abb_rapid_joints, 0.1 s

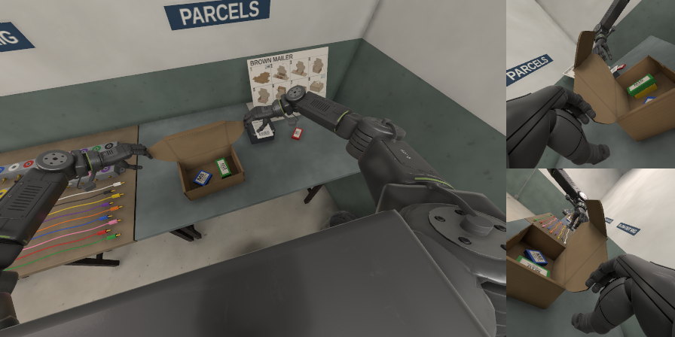R joints 60 37 -70 58 134 -59 -87, 600 -151 159, 8 41 -91, 17 89 42, 39, tips 13 13 104, 17 65 105, 3 65 105, -11 66 102, -23 68 92. L joints 36 54 -41 77 122 -56 -77, 549 267 158, 17 -38 -91, -38 82 -42, 40, tips 13 -13 105, 18 -66 105, 3 -65 105, -10 -66 102, -23 -68 92. Torso joints 857. Base. Head -16 58. Camera 121 -18 662, 50 -14 -85, -27 -96 0
T_ROB_R: MoveAbsJ [60.2,37.4,-69.7,57.6,133.5,-59.5,-86.9], vmax, fine, tool0;
T_ROB_R: g_MoveTo 39.0;
T_ROB_R: Set_thumb [12.8,13.3,104.3];
T_ROB_R: Set_index [17.5,65.3,105.2];
T_ROB_R: Set_middle [3.3,64.5,104.9];
T_ROB_R: Set_ring [-10.8,66.5,102.4];
T_ROB_R: Set_little [-23.1,67.8,91.9];
T_ROB_L: MoveAbsJ [35.8,54.2,-41.0,76.7,122.1,-56.2,-77.3], vmax, fine, tool0;
T_ROB_L: g_MoveTo 39.7;
T_ROB_L: Set_thumb [12.6,-13.2,104.7];
T_ROB_L: Set_index [17.7,-65.8,105.2];
T_ROB_L: Set_middle [3.4,-65.1,104.8];
T_ROB_L: Set_ring [-10.4,-66.1,102.3];
T_ROB_L: Set_little [-23.3,-68.1,91.8];
Set_torso [857.1];
Set_base [0.0,0.0,0.0];
Set_head [-15.6,58.4];

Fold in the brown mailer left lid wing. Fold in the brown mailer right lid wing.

T_ROB_R: MoveAbsJ [58.8,40.1,-69.9,63.9,133.0,-58.7,-86.1], vmax, fine, tool0;
T_ROB_R: g_MoveTo 39.4;
T_ROB_R: Set_thumb [12.8,12.5,104.2];
T_ROB_R: Set_index [17.6,64.8,105.2];
T_ROB_R: Set_middle [3.6,65.1,105.2];
T_ROB_R: Set_ring [-10.8,66.6,102.5];
T_ROB_R: Set_little [-23.2,67.6,91.6];
T_ROB_L: MoveAbsJ [34.0,56.6,-42.1,81.3,123.8,-55.2,-77.9], vmax, fine, tool0;
T_ROB_L: g_MoveTo 39.9;
T_ROB_L: Set_thumb [12.7,-13.1,103.9];
T_ROB_L: Set_index [17.7,-65.9,105.7];
T_ROB_L: Set_middle [3.4,-64.6,104.5];
T_ROB_L: Set_ring [-10.4,-65.9,102.2];
T_ROB_L: Set_little [-23.2,-68.0,91.8];
Set_base [-0.1,0.0,0.0];
